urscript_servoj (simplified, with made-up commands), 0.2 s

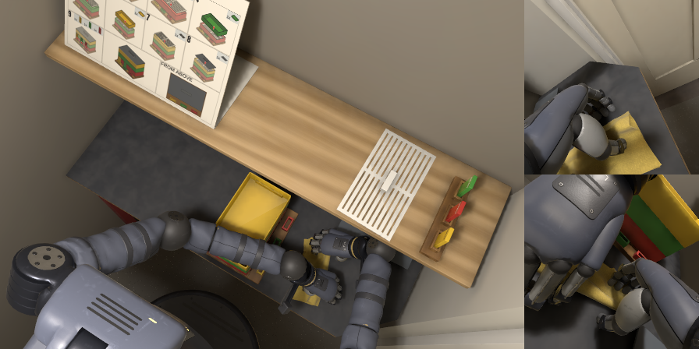R joints 31 30 -32 65 79 -84 -95, 498 -230 735, 0 2 -100, -20 98 2, 49, tips 15 15 124, 21 79 125, 4 79 125, -13 79 122, -27 81 109. L joints 45 -13 -87 60 48 -44 -6, 384 -262 735, 0 1 -100, -18 98 1, 47, tips 15 -15 124, 21 -78 125, 4 -78 125, -13 -79 122, -28 -80 109. Torso joints 724. Base. Camera 160 -166 2115, 31 16 -94, 51 -86 3
right: servoj([0.5363, 0.5307, -0.5604, 1.1335, 1.3732, -1.4630, -1.6513])
right: rq_move(125)
right: set_thumb([0.015, 0.015, 0.124])
right: set_index([0.021, 0.079, 0.125])
right: set_middle([0.004, 0.079, 0.125])
right: set_ring([-0.013, 0.079, 0.122])
right: set_little([-0.027, 0.081, 0.109])
left: servoj([0.7785, -0.2259, -1.5154, 1.0457, 0.8425, -0.7603, -0.0984])
left: rq_move(129)
left: set_thumb([0.015, -0.015, 0.124])
left: set_index([0.021, -0.078, 0.125])
left: set_middle([0.004, -0.078, 0.125])
left: set_ring([-0.013, -0.079, 0.122])
left: set_little([-0.028, -0.080, 0.109])
set_torso([0.724])
set_base([0.000, 0.000, 0.0000])

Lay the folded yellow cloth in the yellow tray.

right: servoj([0.5371, 0.5295, -0.5649, 1.1333, 1.3653, -1.4600, -1.6475])
right: rq_move(138)
right: set_thumb([0.015, 0.020, 0.124])
right: set_index([0.021, 0.074, 0.125])
right: set_middle([0.004, 0.075, 0.125])
right: set_ring([-0.013, 0.074, 0.122])
right: set_little([-0.027, 0.076, 0.109])
left: servoj([0.7786, -0.2272, -1.5150, 1.0384, 0.8476, -0.7609, -0.1036])
left: rq_move(142)
left: set_thumb([0.015, -0.020, 0.124])
left: set_index([0.021, -0.073, 0.125])
left: set_middle([0.004, -0.074, 0.125])
left: set_ring([-0.013, -0.074, 0.122])
left: set_little([-0.028, -0.074, 0.109])
set_base([0.000, 0.000, 0.0001])
